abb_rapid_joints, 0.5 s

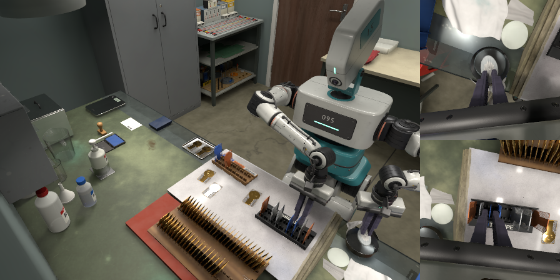R joints 109 -6 -104 77 100 -78 81, 470 92 98, 21 -3 -98, 0 -100 3, 13. L joints 88 73 -85 132 92 -93 86, 330 284 62, 0 0 -100, 45 -89 0, 10. Torso joints 250. Base. Camera 1140 313 942, -57 -55 -60, -68 73 -3
T_ROB_R: MoveAbsJ [109.0,-6.4,-104.5,77.0,100.2,-78.3,81.0], vmax, fine, tool0;
T_ROB_R: g_MoveTo 12.7;
T_ROB_L: MoveAbsJ [88.0,72.7,-84.8,132.4,91.6,-93.0,86.4], vmax, fine, tool0;
T_ROB_L: g_MoveTo 9.5;
Set_torso [250.5];
Set_base [0.0,0.0,0.0];

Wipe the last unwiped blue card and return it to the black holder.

T_ROB_R: MoveAbsJ [108.3,-6.0,-105.0,77.7,99.5,-77.6,81.5], vmax, fine, tool0;
T_ROB_R: g_MoveTo 0.0;
T_ROB_L: MoveAbsJ [88.0,72.6,-84.8,132.3,91.6,-93.1,86.3], vmax, fine, tool0;
T_ROB_L: g_MoveTo 0.0;
Set_base [-0.1,0.0,0.0];
